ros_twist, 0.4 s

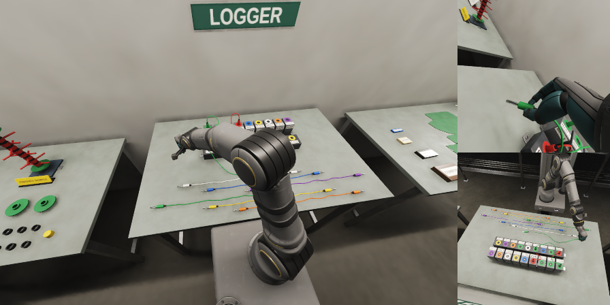R 509 285 1004, 12 12 -99, 88 45 16, 3, tips 13 29 104, 14 51 105, 6 38 53. Base. Camera 15 147 1546, 63 -10 -77, -16 -99 0

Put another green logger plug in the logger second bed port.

twist: {linear: {x: 0.061, y: -0.123, z: 0.057}, angular: {x: -0.52, y: -0.34, z: 0.33}}
gripper: {position: 0.000}
thumb: {thumb_x: 0.000, thumb_y: 0.000, thumb_z: 0.000}
index: {index_x: 0.000, index_y: 0.000, index_z: 0.000}
middle: {middle_x: 0.000, middle_y: 0.000, middle_z: 0.000}
cmd_vel: {linear: {x: 0.000, y: 0.000}, angular: {z: 0.000}}
